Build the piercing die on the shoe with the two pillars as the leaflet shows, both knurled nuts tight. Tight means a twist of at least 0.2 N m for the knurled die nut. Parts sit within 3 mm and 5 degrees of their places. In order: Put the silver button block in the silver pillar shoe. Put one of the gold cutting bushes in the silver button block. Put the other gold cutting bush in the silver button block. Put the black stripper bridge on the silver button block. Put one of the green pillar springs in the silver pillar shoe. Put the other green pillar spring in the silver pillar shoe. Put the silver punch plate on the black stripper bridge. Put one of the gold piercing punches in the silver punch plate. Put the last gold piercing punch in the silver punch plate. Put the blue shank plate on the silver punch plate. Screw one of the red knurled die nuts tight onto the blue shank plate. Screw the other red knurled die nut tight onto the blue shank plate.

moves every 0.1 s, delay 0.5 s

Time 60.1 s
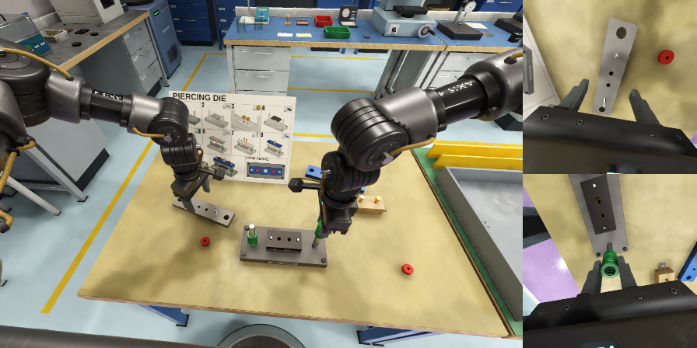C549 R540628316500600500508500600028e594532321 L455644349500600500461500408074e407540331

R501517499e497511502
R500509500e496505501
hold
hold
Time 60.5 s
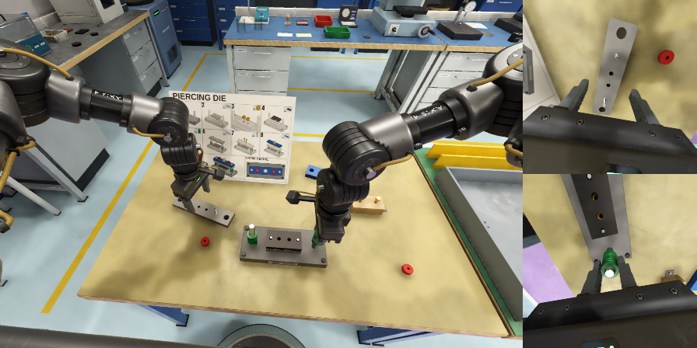C549 R540639316500600500508500600028e593541323 L455644349500600500461500408074e407540331

hold
hold
R500501500500500500514 L500510500
L500519500
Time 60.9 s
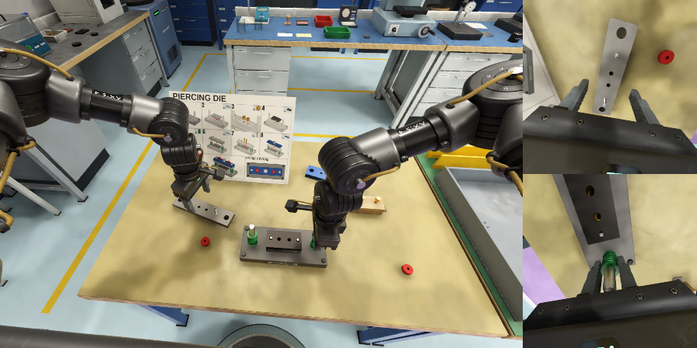C549 R541645316500600500508500600028e592544324 L455644349500600500461500408074e407540331

L500524500499500500500
R500500500 L501524500
L500523500
R500498499 L500521499500500500460e499522501
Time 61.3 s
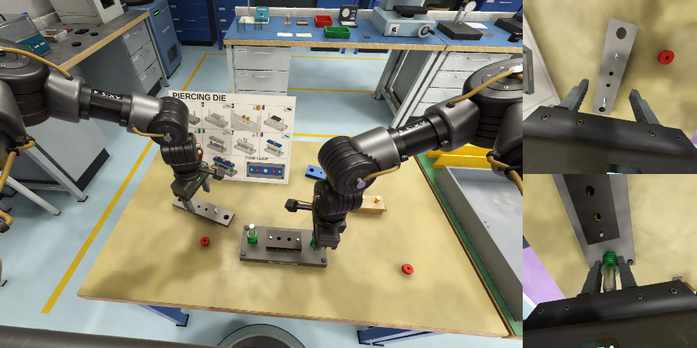C549 R540644316500600500508500600028e592544324 L455644349500600500461500408074e407541331

R500488500 L500512500501500500460e497516500
R500477500 L500505500501500500460e497509499
R500465500 L500500500501500500460
R502459501 L500500500500500500460
